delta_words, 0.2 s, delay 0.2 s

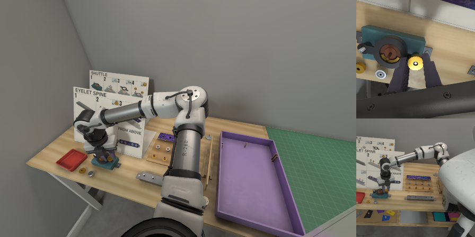R -311 530 342, 0 100 1, 98 0 18, 23. Base. Camera 591, 0 65 76, 100 0 0

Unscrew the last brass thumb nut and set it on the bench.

R right 1 near 1 ccw 52 tipright 1 close 23 B500500500
